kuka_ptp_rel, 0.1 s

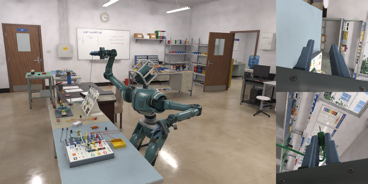R joints 151 55 -75 95 -128 101 -86, 368 -397 736, 88 -47 -3, 29 50 82, 12. L joints 95 122 -97 126 -106 20 -92, 398 502 233, 93 1 -36, 35 -25 90, 30. Torso joints 353. Base. Camera 1350 1415 846, -64 -73 -23, -76 65 2

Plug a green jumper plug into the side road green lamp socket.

R: PTP_REL {A1 0.00, A2 -0.06, A3 -0.01, A4 -0.06, A5 -0.01, A6 -0.01, A7 0.00}
R: GRIP(0.0)
